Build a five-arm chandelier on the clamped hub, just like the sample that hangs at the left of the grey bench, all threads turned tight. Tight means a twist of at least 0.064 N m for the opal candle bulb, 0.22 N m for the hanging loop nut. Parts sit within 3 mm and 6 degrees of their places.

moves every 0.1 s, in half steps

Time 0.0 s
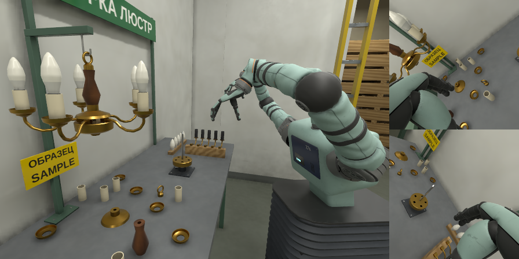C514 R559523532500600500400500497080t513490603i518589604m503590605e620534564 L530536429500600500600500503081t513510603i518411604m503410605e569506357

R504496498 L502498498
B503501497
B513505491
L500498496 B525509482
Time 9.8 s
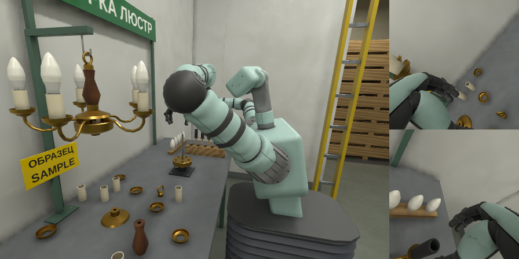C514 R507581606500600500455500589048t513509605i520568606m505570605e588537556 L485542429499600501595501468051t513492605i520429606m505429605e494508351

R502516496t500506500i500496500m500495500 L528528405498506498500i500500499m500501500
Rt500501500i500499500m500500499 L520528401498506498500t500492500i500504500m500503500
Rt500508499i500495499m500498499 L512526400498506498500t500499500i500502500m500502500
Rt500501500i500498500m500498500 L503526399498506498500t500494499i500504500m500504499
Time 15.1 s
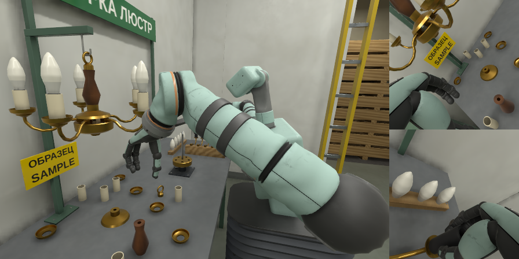C514 R507597606500600500454500589017t513523604i520554605m505553605e586540557 L471552348500600500586500450046t513490605i520431605m505431605e544540298

R502476500t501512497m500495498
R502470500t501513496m500495498
R502466500i499493498
R502462500t501514496m499494498
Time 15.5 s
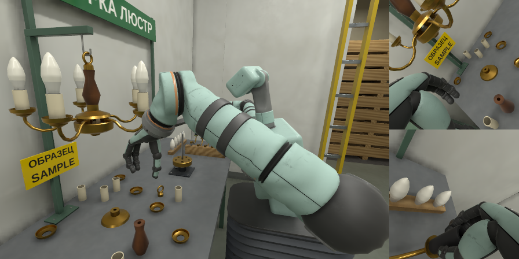C514 R507592606500600500454500589017t513523604i520554605m506552605e587539556 L471552348500600500586500450046t513490605i520431605m505431605e544540298

R502464498t501515496i499492498
R502472498
R502482498t501516495
Ri498491497
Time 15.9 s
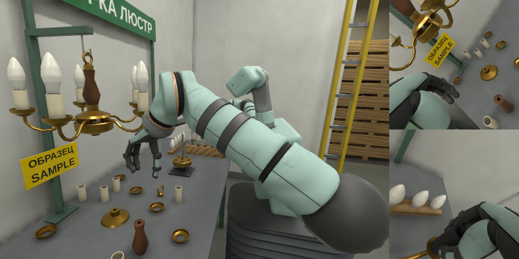C514 R507586606500600500454500589016t513524604i521554606m505552605e587538556 L471552348500600500586500450046t513490605i520431605m505431605e544540298

hold
hold
R497492492500496500500 L505498510500504500500
R488486481498490500500 L510498521500506500500
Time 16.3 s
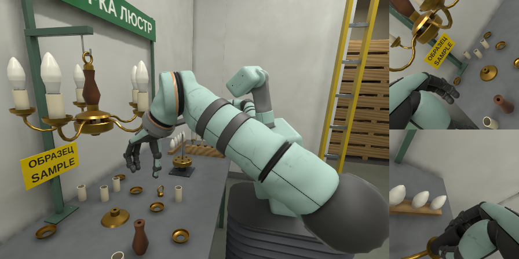C514 R507586605500600500453500588016t513524604i520554605m505552605e587538556 L471552349500600500586500449046t513490605i520431605m505431605e544540298

R474480466498480500500 L516500541500510500500
R463478452500472502500 L524502560500516500500
R456476442500466502500 L534502575502520500500e470494505
R453474437498464502500 L541502582502524500500e464494506
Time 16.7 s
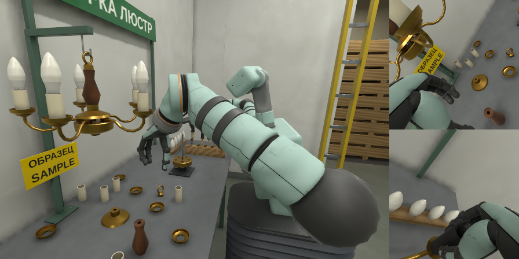C514 R499582596500600500437500577016t513524604i520554605m505552605e586538556 L476552362500600500580500440046t513490605i520431605m505431605e540539298

R451476433498462502500 L543502584500524500500
R449478433498462502500 L543500586502524500500
R451484433498462502500e468500501 L541496588502524498500
R451486433498462502500 L538494591502524498500
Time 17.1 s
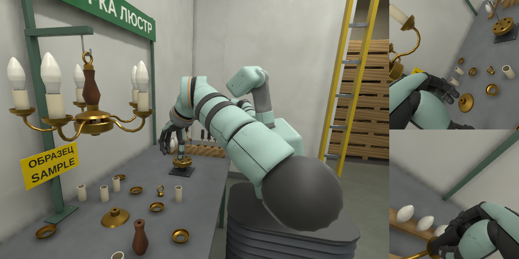C514 R487579581499600499417500556016t513524604i520554605m505552605e581539557 L485553381500600499568500426046t513490605i520431605m505431605e530535301

R450486431498462502500 L526492590502524500500
R452490429498462500500 L513492587502524500500
R452492431498462500500 L502492576502520500500
R452494431498462502500 L496494559502516500500
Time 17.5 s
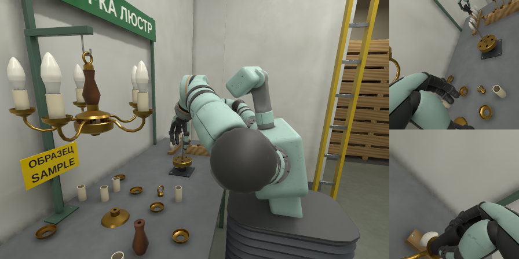C514 R476577566499600498405500530016t513524604i520554605m505552605e573540557 L488552400500600499554499416046t513490605i520431605m505431605e514528310

R454496428496462502500 L496496539502510500500
R454498428496464500500 L498496522502506500500
R454498426498462500500
R456500428498462502500 L500496500
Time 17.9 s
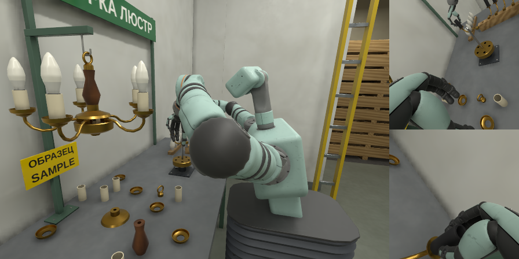C514 R465577550500600496400500501016t513524604i520554605m505552605e562543556 L487552406500600499550499413046t513490605i520431605m505431605e508526315

R456500428498462502500
R456502426498462500500
R456502426498464500500
R458500426498464500500e435512473
